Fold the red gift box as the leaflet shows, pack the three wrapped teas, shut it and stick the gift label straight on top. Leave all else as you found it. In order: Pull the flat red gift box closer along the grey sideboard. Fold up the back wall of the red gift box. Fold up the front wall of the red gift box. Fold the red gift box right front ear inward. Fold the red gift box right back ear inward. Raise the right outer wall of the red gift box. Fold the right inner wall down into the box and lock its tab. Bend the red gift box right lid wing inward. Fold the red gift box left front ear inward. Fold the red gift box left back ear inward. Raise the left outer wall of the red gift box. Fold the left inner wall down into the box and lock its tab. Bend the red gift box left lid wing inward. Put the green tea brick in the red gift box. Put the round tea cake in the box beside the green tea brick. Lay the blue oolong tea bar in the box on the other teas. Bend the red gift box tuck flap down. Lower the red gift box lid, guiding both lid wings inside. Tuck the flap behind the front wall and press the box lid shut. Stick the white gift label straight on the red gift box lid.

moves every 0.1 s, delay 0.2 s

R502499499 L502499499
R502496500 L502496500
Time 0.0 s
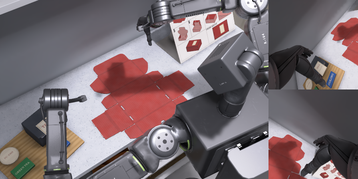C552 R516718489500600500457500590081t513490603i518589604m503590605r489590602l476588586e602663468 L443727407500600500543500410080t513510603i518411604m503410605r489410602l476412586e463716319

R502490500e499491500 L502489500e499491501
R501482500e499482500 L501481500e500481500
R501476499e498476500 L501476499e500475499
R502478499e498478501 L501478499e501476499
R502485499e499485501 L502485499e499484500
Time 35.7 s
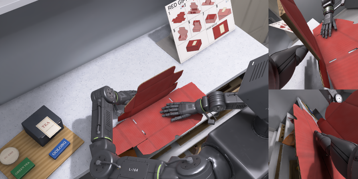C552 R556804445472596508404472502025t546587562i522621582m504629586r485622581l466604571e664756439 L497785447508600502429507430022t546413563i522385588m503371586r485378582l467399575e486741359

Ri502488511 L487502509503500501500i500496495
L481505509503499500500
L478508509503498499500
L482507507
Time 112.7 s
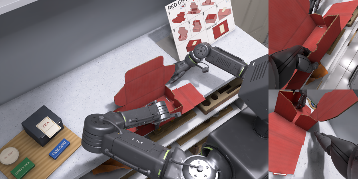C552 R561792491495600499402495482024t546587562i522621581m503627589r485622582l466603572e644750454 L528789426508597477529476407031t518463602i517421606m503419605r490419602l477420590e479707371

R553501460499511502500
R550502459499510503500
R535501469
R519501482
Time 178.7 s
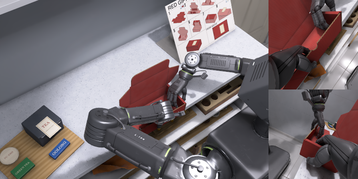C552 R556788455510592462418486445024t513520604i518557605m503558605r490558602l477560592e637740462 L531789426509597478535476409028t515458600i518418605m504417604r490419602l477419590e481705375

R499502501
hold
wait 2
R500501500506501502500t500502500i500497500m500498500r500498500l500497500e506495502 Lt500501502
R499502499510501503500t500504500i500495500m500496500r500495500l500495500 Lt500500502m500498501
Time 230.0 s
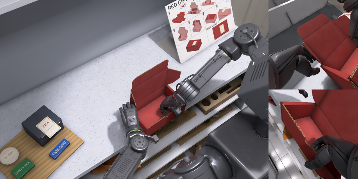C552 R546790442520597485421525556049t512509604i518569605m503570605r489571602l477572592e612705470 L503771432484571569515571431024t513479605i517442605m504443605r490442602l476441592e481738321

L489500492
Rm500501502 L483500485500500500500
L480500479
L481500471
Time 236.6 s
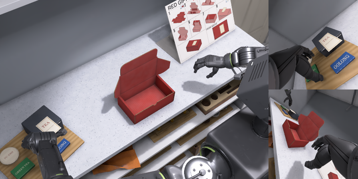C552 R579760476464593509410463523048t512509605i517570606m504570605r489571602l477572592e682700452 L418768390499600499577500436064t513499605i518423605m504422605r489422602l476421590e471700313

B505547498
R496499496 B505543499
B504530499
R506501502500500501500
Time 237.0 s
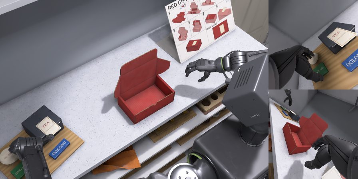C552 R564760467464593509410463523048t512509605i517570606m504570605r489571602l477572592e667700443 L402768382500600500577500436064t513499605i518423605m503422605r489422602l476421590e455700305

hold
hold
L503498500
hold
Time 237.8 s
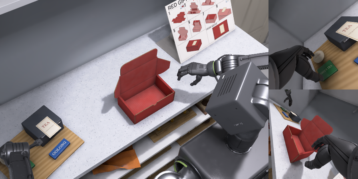C552 R560760465464593509410463523048t512509605i517570606m504570605r489571602l477572592e665700441 L398768380500600500577500436064t513499605i518423605m504422605r489422602l476421590e453700303

hold
hold
hold
L499517498500499500500
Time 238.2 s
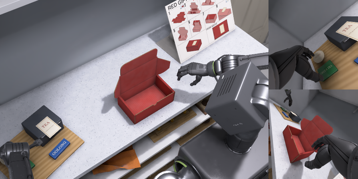C552 R561760465464593509410463524048t512509605i517570606m504570605r489571602l477572592e665700441 L399768380499600500577500436064t513499605i518423605m504422605r489422602l476421590e453700303

L499534497
L499547497500498499500
L499548497
L499543498501498500500
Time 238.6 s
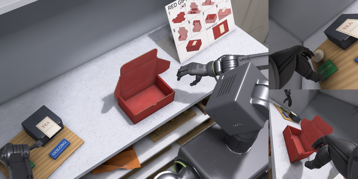C552 R560760465464593509410463524048t512509605i517570606m504570605r489571602l477572592e665700441 L398774380500600499577500436064t513499605i518423605m504422605r489422602l476421590e452702306

L500535498
L501522499
L501511499500500500500
hold
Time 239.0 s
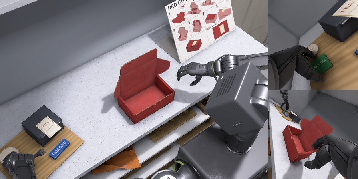C552 R560760465464593509410463524048t512509605i517570606m504570605r489571602l477572592e665700441 L398788379500600500578500438064t513499605i518423605m504422605r489422602l476421590e451706311

hold
hold
hold
hold
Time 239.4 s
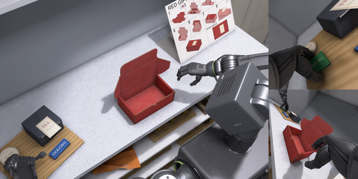C552 R560760465464593509410463524048t512509605i517570606m504570605r489571602l477572592e665700441 L398790379500600500578500438064t513499605i518423605m504422605r489422602l476421590e451706311

hold
hold
L501499499
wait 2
Lt500496500i500505500m500505500r500505500l500510502
hold
Lt500496500i500505500m500505500r500505500
Lt500496500i500505500m500505500r500505500l500505500
Lt500496500i500505500m500505500r500505500
Lt500496500i500505500m500505500r500505500l500504500
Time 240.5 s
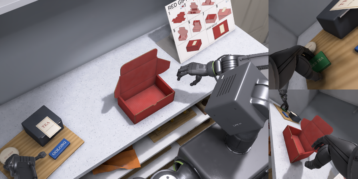C552 R560760465464593509410463524048t512509605i517570606m504570605r489571602l477572592e665700441 L398790379500600500578500438054t513495605i518429605m504428605r489428602l476432592e451706311

Lt500496500i500505500m500505500r500505500l500504500
Lt500501500i500502500m500505500r500505500l500504500
Lt500499500m499500500r500505500l501501500
Lt500493500i500502500r501500500
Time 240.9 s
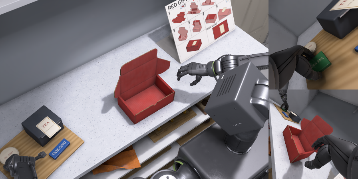C552 R560760465464593509410463524048t512509605i517570606m504570605r489571602l477572592e665700441 L398790379500600500578500438048t513493605i518433605m504433605r489433602l476437592e451706311

Lt500487499i499505499m500500499r500501500
Lt500486499i499506499m501503499r500502499
Lt500488499
Lt500488499i500508499m500505500l500501500
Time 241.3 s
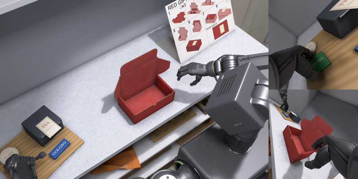C552 R560760465464593509410463524048t512509605i517570606m504570605r489571602l477572592e665700441 L398790379500600500578500438046t513492605i517433605m503433605r489433602l477436592e451706311

hold
Lt500487499m500504500
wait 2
L501479499
L501460499
L504444501500502500500
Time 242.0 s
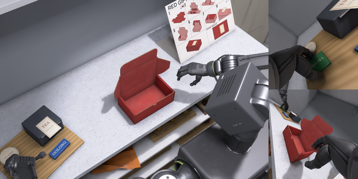C552 R560760465464593509410463524048t512509605i517570606m504570605r489571602l477572592e665700441 L398790379500600500578500438046t513492605i518434605m503434605r489434602l477437592e451706311

L511441504500505500500
L529455513500513500500
L548471523500521500500
L563487531500529500500
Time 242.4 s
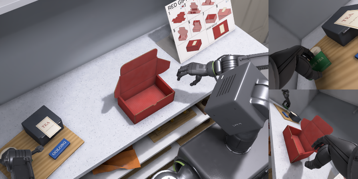C552 R560760465464593509410463524048t512509605i517570606m504570605r489571602l477572592e665700441 L399773380500600500576500435046t513492605i518434605m503434605r489434602l477437592e453702303

L570495534500532500500
L573498536500534500500
L573499536500534499500e497498515
L573500536500534499500e496495522
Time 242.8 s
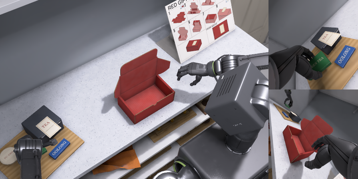C552 R560760465464593509410463524048t512509605i517570606m504570605r489571602l477572592e665700441 L418768390499600500554500416046t513492605i518434605m503434605r489434602l477437592e453701302

L573500536500534499500
L574500536500534499500
L574500536500534499500
L574500535501534499500e496497542
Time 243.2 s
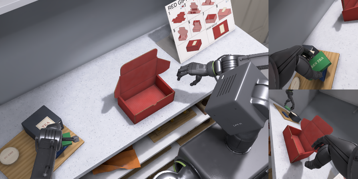C552 R560760465464593509410463524048t512509605i517570606m504570605r489571602l477572592e665700441 L441768402499600500519500402046t513492605i518434605m503434605r489434602l477437592e451700310

L574500535501533499500
L573500535501533499500
L573500536500533499500
L571500537500532499500t499487499e506503560
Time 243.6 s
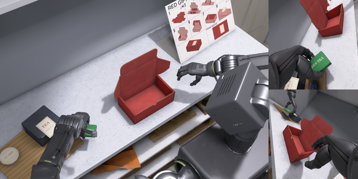C552 R560760465464593509410463524048t512509605i517570606m504570605r489571602l477572592e665700441 L464768414499600500482500402046t513492605i518434605m503434605r489434602l477437592e450699323

L570501538500531499500e511505563
L565501541500527499500e515507565
L561502543501524500500e520511565
L558502545501522500500e525513563
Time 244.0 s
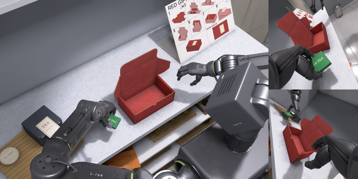C552 R560760465464593509410463524048t512509605i517570606m504570605r489571602l477572592e665700441 L486768426500600500448499414046t513492605i518434605m503434605r489434602l477437592e452700343

L556502546501521500500e530516562
L555503546500520499500e535518560
L554505546500518499500e540519557
L549509546501513499500e543520553
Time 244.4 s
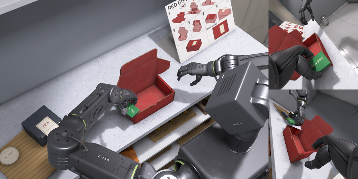C552 R561760465464593509410463524048t512509605i517570606m504570605r489571602l477572592e665700441 L504769441499600500429499430046t513492605i518434605m503434605r489434602l477437592e461704363

L544514545501508500500
L537521542
L531526538
L521535526
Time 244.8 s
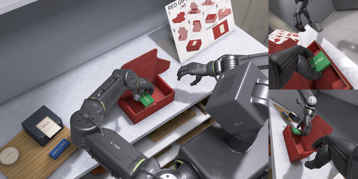C552 R561760465464593509410463524048t512509605i517570606m504570605r489571602l477572592e665701441 L520772456500600499419500442046t513492605i518434605m503434605r489434602l477437592e475711380

L512542514
L504542504
L500536500e515522502
L499522499e510513502
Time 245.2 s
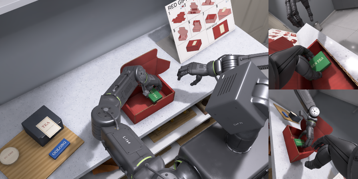C552 R561760465464593509410463524048t512509605i517570606m504570605r489571602l477572592e665701441 L527784465500600499418500442046t513492605i518434605m503434605r489434602l477437592e486720386

L499511498e506507502
Le503502501
hold
hold
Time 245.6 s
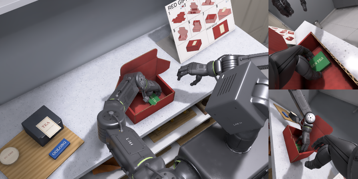C552 R561760465464593509410463524048t512509605i517570606m504570605r489571602l477572592e665700441 L527791465500600500419500442046t513492605i518434605m503434605r489434602l477437592e488724386

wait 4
L499499498
hold
hold
L500499498i501507500m499504499r501502500
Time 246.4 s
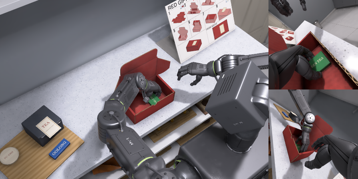C552 R561760465464593509410463524048t512509605i517570606m504570605r489571602l477572592e665700441 L527791465500600500419500442046t513492605i518434605m503434605r489434602l477437592e488723386

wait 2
Lt500493500i500504500m500502500r500501500
Lt501500500i499500500m501500500r499500500
Lt500501500i499499500m501499500r500499500l500499500
Lt500501500i500498500m500498500r500498500l500498500
Lt500502500i500497500m500497500r500497500l500497500
Lt500502500i500497500m500497500r500497500l500496500
Lt500507500i500491500m500491500r500490500l500490500
Lt500512500i500486500m500486500r500487500l500485497
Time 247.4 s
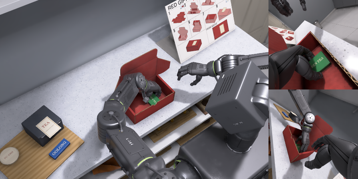C552 R561760465464593509410463524048t512509605i517570606m504570605r489571602l477572592e665700441 L527791465500600500419500442051t513495605i518431606m503431605r489431602l477435592e487723386

Lt500514498i500484499m500483500r500485500l500484495
Li500489498m500487499r500487500l500488494
Li500494499
Lm500497500l499494497
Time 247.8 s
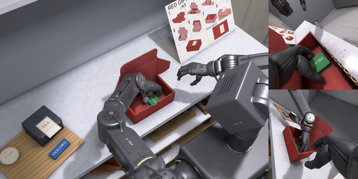C552 R561760465464593509410463524048t512509605i517570606m504570605r489571602l477572592e665700441 L527791465500600500419500442080t513508604i518414605m503415606r489416602l477420590e488723386

hold
hold
hold
hold
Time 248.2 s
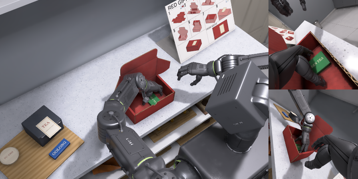C552 R561760465464593509410463524048t512509605i517570606m504570605r489571602l477572592e665700441 L527791465500600500419500442080t513510603i518411604m503410605r489410602l477413586e488723386

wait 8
L500491497
L499477496
L496461490500498500500
L490450483500495500500e468462487
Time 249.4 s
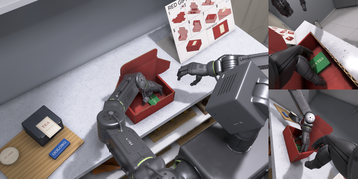C552 R561760465464593509410463524048t512509605i517570606m504570605r489571602l477572592e665700441 L527789465500600500419500442080t513510603i518411604m503410605r489410602l476412586e486722386

L481449472500489500500e458454477
L471456462500481500500e453449466
L460468453500478499500e451455456
L452480449500481499500e455465449
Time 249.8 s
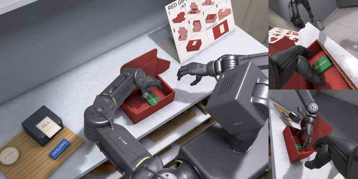C552 R561760465464593509410463524048t512509605i517570606m504570605r489571602l477572592e665701441 L522774458499600500425499434080t513510603i518411604m503410605r489410602l476412586e474708379

L446489447500486499500e459479445
L443494447499489499500e463486440
L442497448499491499500
L441498448499491500500
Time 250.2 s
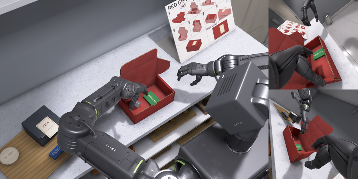C552 R561760465464593509410463524048t512509605i517570606m504570605r489571602l477572592e665700441 L506769442500600501439501421080t513510603i518411604m503410605r489410602l476412586e460699362

L440498452499488500500
L437499459499483500500e484496444
L435500467499477500500
L434500473499473500500
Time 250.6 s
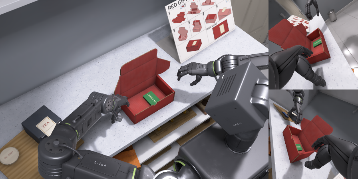C552 R561760465464593509410463524048t512509605i517570606m504570605r489571602l477572592e665701441 L487768427500600501450501414080t513510603i518411604m503410605r489410602l476412586e452698341

L434500477499471500500
L433499478500470500500
L433500479500469501500
L433500479500469501500e500497475
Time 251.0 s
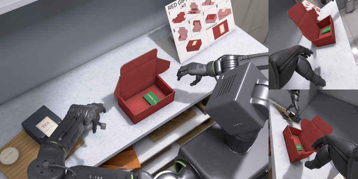C552 R561760465464593509410463524048t512509605i517570606m504570605r489571602l477572592e665701441 L465768419501600500479500402080t513510603i518411604m503410605r489410602l476412586e450697328

L433499479500469501500
L433499479500469501500
L433499479500469500500
L433499479500469500500
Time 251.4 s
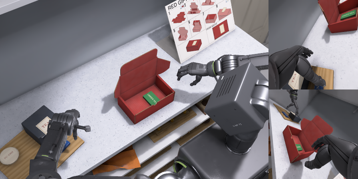C552 R560760465464593509410463524048t512509605i517570606m504570605r489571602l477572592e665701441 L444768412500600500513500401080t513510603i518411604m503410605r489410602l476412586e450697319

L433499479500469501500
L433499479499469501500e500499500
L433499480499469501500e500499505
L434499480500469501500e499499511
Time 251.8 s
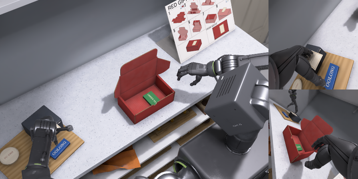C552 R560760465464593509410463524048t512509605i517570606m504570605r489571602l477572592e665701441 L422768405501600500546500411080t513510603i518411604m503410605r489410602l476412586e450698316

L434500480500469501500
L434499480500469501500
L433499480500469501500
L433499480500469501500
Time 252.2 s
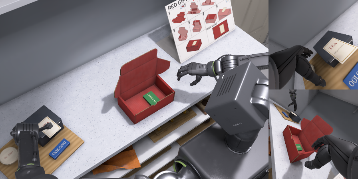C552 R560760465464593509410463524048t512509605i517570606m504570605r489571602l477572592e665700441 L400768399501600500573500432080t513510603i518411604m503410605r489410602l476412586e450698320

L445499483500474501500
L466499489
L486499495499492501500
L497499499
